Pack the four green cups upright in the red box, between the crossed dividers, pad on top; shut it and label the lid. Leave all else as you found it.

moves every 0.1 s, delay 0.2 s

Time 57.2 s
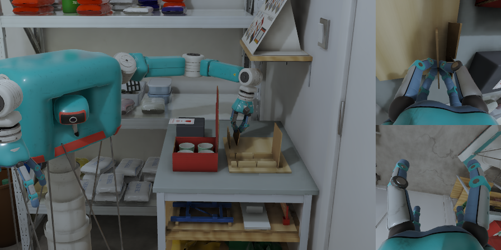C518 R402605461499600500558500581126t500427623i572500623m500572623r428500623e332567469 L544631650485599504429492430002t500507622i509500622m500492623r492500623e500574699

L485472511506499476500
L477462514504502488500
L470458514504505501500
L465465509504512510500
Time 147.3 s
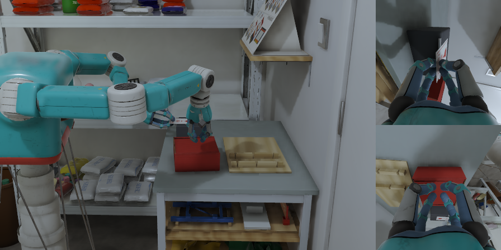C518 R505616581498597524425483564016t500485623i514500623m500514623r486500623e458567513 L479629667595530496524432569005t500510623i509500624m500491624r490500623e412582733

Lt500494496i490500494m500510494r510500494
Lt500485490i479500484m500521484r521500485
L500499500t500478485i470500474m500530474r530500475
Lt500482488i473500478m500527478r527500479
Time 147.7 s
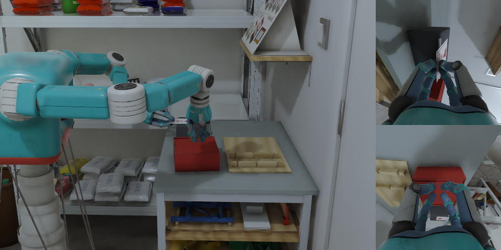C518 R505616581498597524425483564016t500485623i514500623m500514623r486500623e458567513 L479629667595530495524432569001t500507623i507500624m500493623r492500623e412582733

Lt500482487i472500477m500527477r528500477
Lt500482487i472500476m500528476r529500476
hold
hold
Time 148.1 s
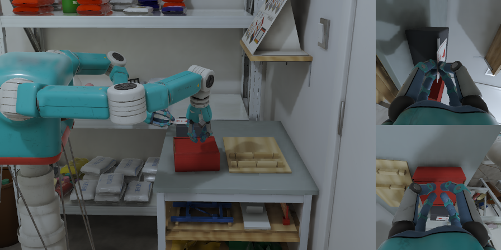C518 R505616581498597524425483564016t500485623i514500623m500514623r486500623e458567513 L479629667596529495524432570000t500506622i506500623m500494622r493500623e412582733

L499494500
L500488500
L501483500
L502482499t500487492i479500484m500521485r520500485
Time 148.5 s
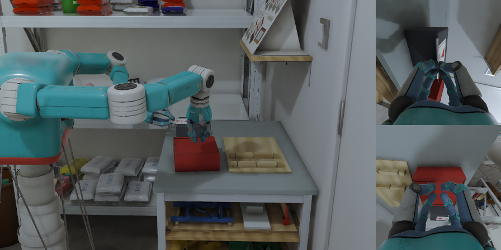C518 R505616581498597524425483564016t500485623i514500623m500514623r486500623e458567513 L480627667595530495524432569000t500506622i506500622m500494622r494500622e412580733

L502477499t500488492i479500485r520500486
L503474498500502499500m500520485e499480503
L507476490499511499500m500521485
L511481481499521498500
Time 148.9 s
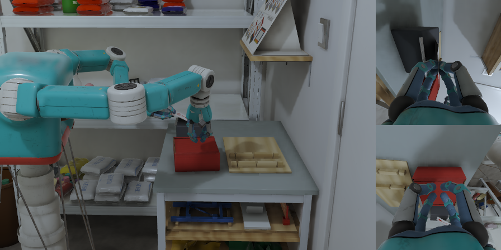C518 R505616581498597524425483564016t500485623i514500623m500514623r486500623e458567513 L481618666595529494525432569000t500506622i506500623m500494622r494500622e412574734

L517488471500528499500
L521494463502531500500t500487491i477500483m500522483r521500484
L522496457503533501500t500485490i475500481m500525481r524500482
L520497456504534503500t500483488i473500477m500527478r526500479
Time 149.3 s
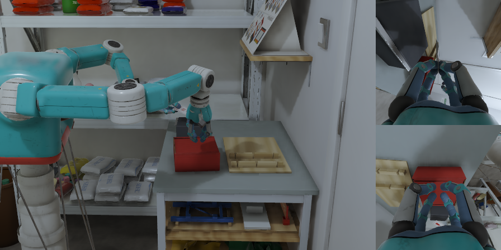C518 R505616581499597524425483564016t500485623i514500623m500514623r486500623e458567513 L487613656589528465544432559000t500506622i506500623m500494622r494500622e410569736

L519497457505533503500t500482487i471500476m500528477r527500478
L517497457506533504500
L515496456508533505500t500484490i474499480m500525481r524499482
L514495456510532506500t500487492i478499483m500522484r521499485
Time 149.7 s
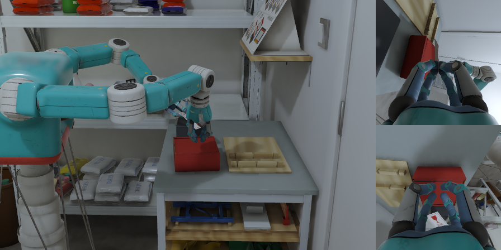C518 R505616581499597524425483564016t500485623i514500623m500514623r486500623e458567513 L497612635557536426570432521000t500506622i506500622m500494622r494500622e422566725

L512495455512530506500t500485490i475499480m500524481r523499482
L511495457513527506500t500487492i478499484m500522484r521499485
L508496466512520504500r521499485
L504497477510513503500t500488492i479499484m500521485r520499486
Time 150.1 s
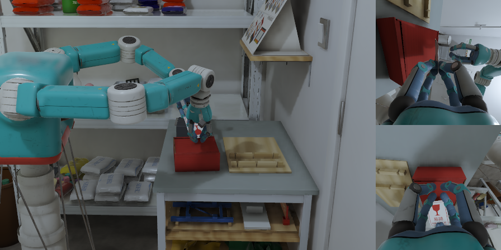C518 R505616581499597524425483564016t500485623i514500623m500514623r486500623e458567513 L502611615517553417576439477000t500506622i506500622m500494622r494500622e437561701

L501498489506507501500i479499484r520499486
Li479499484r520499486
L499498500
hold
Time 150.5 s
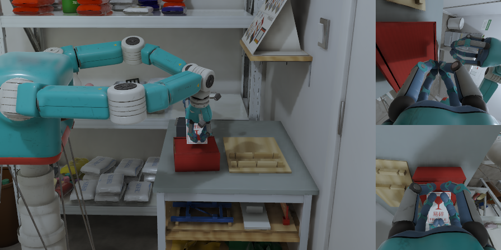C518 R505616581499597524425483564016t500485623i514500623m500514623r486500623e458567513 L503611609505561421573444461000t500506622i506500622m500494622r494500622e441560689

L499499500
L499505500
L499512501
L499515502
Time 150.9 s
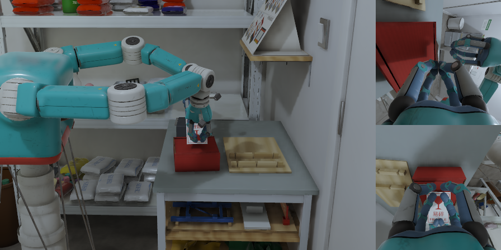C518 R505616581499597524425483564016t500485623i514500623m500514623r486500623e458567513 L503612609505561421573444462000t500506622i506500622m500494622r494500622e441560690

R499499501 L499514505
R498502508 L499513507
R498505515 L499513509
R498507518 L499513509
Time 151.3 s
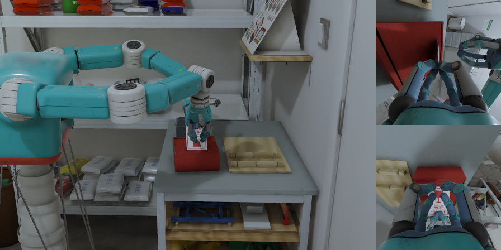C518 R505616581499597524425483564016t500485623i514500623m500514623r486500623e458567513 L503618611505560420573444462000t500506622i506500622m500494622r494500622e441564690

R498507518 L500512508
R497507519 L499507504
R498507519500501500500 L499501501
R498508517
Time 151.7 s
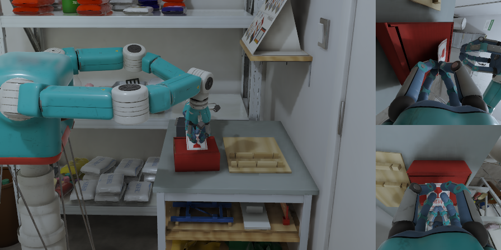C518 R504620590498597524425483564016t500485623i514500623m500514623r486500623e460570520 L503624614505560420573444462000t500506622i506500622m500494622r494500622e441568692

R498509516
R498510513
R498510511
R499509507 Lt500488493i478499484m501521485r520499486
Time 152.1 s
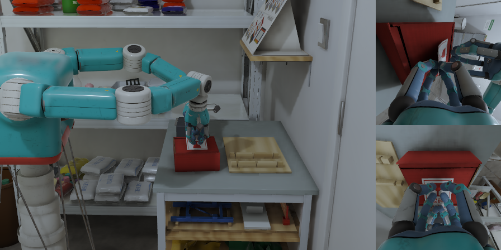C518 R504625597498597523425483564016t500485623i514500623m500514623r486500623e461572526 L503624614505560420573444462000t500506622i506500622m500494622r494500622e441568692

R499508504
R499507501
R499507499
R499506499
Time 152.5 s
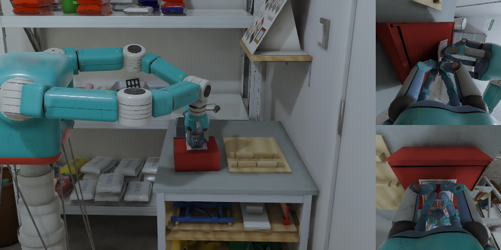C518 R503628599499597524425483564015t500486623i514500623m500514623r486500623e461574528 L503624614505560420573444462000t500506622i506500622m500494622r494500622e441568692

Lt500486490i476500482m501524482r522499483
Rt500498502i502500501 Lt500488492i479500485m501521485r520499486
R499505500t500497502 Lm501521485r520499486
Ri503500501 Lt500490494i483500488m501517488r516499489
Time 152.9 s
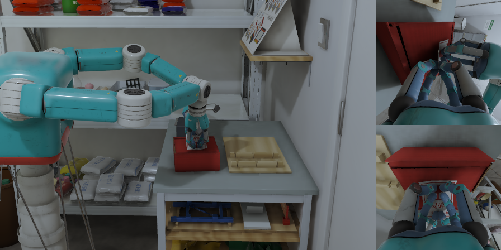C518 R504629599499597524425484564014t500487622i513500622m500514623r486500623e461574528 L503624614505560420573443462000t500506622i506500622m500494622r494500622e441568692

Rt500496503i503500502 Lt500496498i494500497m500506497r506500497
Rt500495503i504500502 Lt500501500i501500500m500499500r499500500
Lt500502500i502500500m500498500r498500500
Rt500494503 Lt500503500i503500500m500497500r497500500
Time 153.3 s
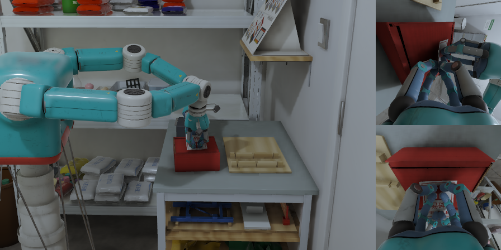C518 R504629599499597524425484564013t500488622i513500622m500514623r486500623e461574528 L503624614505560420573443462000t500507622i507500623m500493623r492500623e441568692

Rt500493503i505500502 Lt500504500i503500500m500496500r496500500
Lt500508500i506500500m500491500r494500500
Rt500492504 Li506500500m500489500r494500500
Lt500504501m500489501
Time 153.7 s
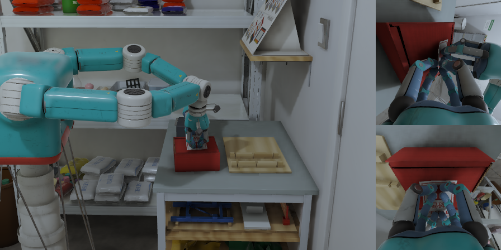C518 R504629599499597524425484564013t500488622i513500622m500514623r486500623e461574528 L503624614505560420573443462008t500512622i511500623m500491622r489500623e441568692

Rt500491504i506500503 Li503500500m500491501
L499498501t500501501i503500500m500492501r497500501
Rt500490504 L499495504m500493501
L499492507t500502500i503500500m500494501r497500500
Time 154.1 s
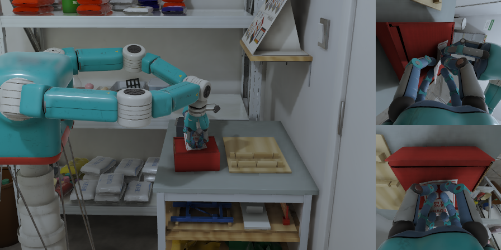C518 R504628599499597524425484564013t500488622i514500623m500514623r486500623e461574528 L503624614505560420573443462020t500516623i516500623m500483622r484500623e441568692

Rt500490504 L500489510r498500500
Rt500490504 L499489511i501500500m500499500
Rt500490504i506500502 L499488513t500501500m500501500
Ri505500502 L499488515m500503500
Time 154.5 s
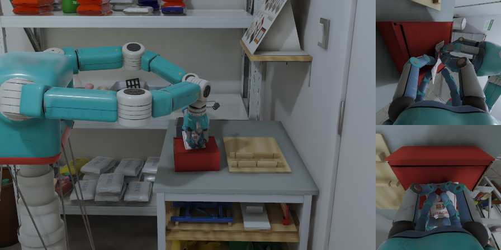C518 R504628599499597524425484564015t500486623i515500623m500514623r486500623e461574528 L502621617505560420573443462029t500518623i519500623m500476624r482500623e440566695

L499488516m500504500
Rt500490504 L499488517m500504499
L499485521m500504499
L499484525t500502500i502500500m500501499r498500500
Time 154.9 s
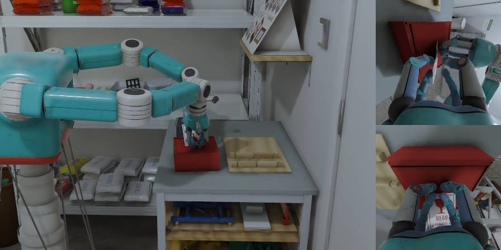C518 R504628599499597524425484564015t500486623i515500623m500514623r486500623e461574528 L502616624505560420573443462026t500518623i519500623m500479624r482500623e438563700

L498485526
L498487526t500504500i504500500m500497500r496500500
Rt500490503 L499488526t500504500i504500500m500495500r496500500
R499505499i504500501 L499490525i504500500m500494500r496500500
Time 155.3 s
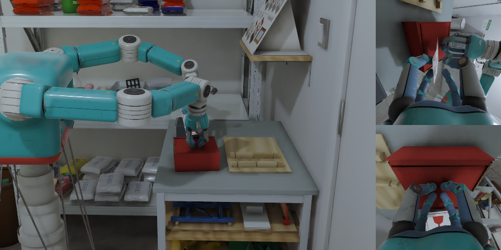C518 R504628599499597524425484564015t500485623i515500624m500514623r486500623e461574528 L501610635505560420573444462027t500521623i520500623m500480623r480500623e434560707

R499501501 L499492524t500505500i505500500m500492500r495500500
R499496505 L498493521m500493500
R499495510 L499495513r497500500
R499498514t500495502i498500499e500496512 Lm500497500
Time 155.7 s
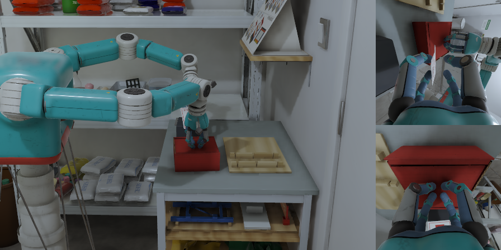C518 R503628600499597523425483564020t500481624i518500624m500514623r486500623e461574529 L501607645505560420573444462040t500526623i525500623m500473623r475500623e431558712

R498503511t500499501i496500499
R499506506t500502500
R498507503t500503499 Lm500501500
R498506503t500504499 Lm500502500
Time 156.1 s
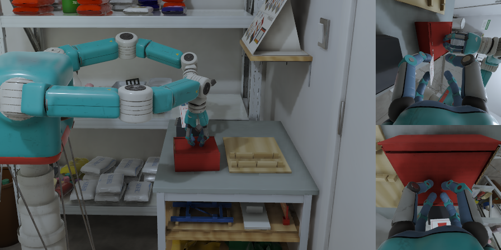C518 R503627604499597523425484565023t500478626i516500624m500514623r486500623e461573533 L500606646505560420573444462044t500527623i526500623m500470623r474500623e431558713

R497502506t500504499
R497497510t500504500 Lm500502501
R498496513t500503500 Lm500502501
R498498514t500503499
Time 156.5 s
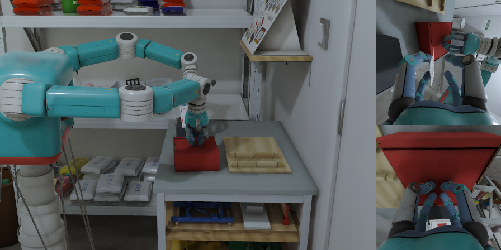C518 R503628606499597523425484564018t500483624i515500623m500514623r486500623e461573535 L501607647505560420573444462042t500527623i526500623m500471623r474500623e431558713

R498502510t500501499 Lm500502500
R499505505
R500504501 Lm500502499
R499502501
